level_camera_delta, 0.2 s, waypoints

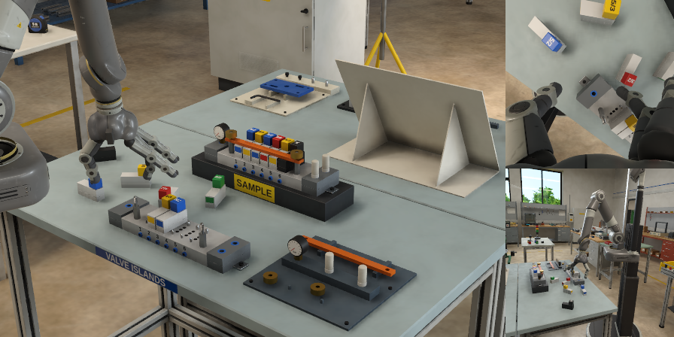R -328 832 1795, 4 99 15, 100 -4 3, 100, tips 0 -63 176, 30 124 157, 0 60 178, -30 124 157. Base. Camera 938, -1 42 91, 100 2 0

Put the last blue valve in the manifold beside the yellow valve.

R475501525496523501500t500500500i500500500m500500500r500500500 B500500500
